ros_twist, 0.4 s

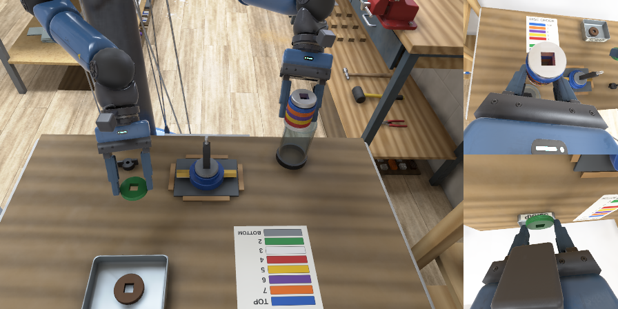R 554 -257 113, 59 -26 -76, 40 92 -1, 52. L 652 79 203, 49 -51 -71, -71 -70 1, 53. Base. Camera 950 -356 653, -49 43 -76, 61 79 6

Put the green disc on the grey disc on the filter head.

right_twist: {linear: {x: 0.012, y: 0.199, z: 0.122}, angular: {x: -0.01, y: 0.00, z: 0.00}}
right_gripper: {position: 0.041}
left_twist: {linear: {x: 0.000, y: 0.000, z: 0.000}, angular: {x: 0.00, y: 0.00, z: 0.00}}
left_gripper: {position: 0.042}
cmd_vel: {linear: {x: 0.000, y: 0.000}, angular: {z: 0.000}}
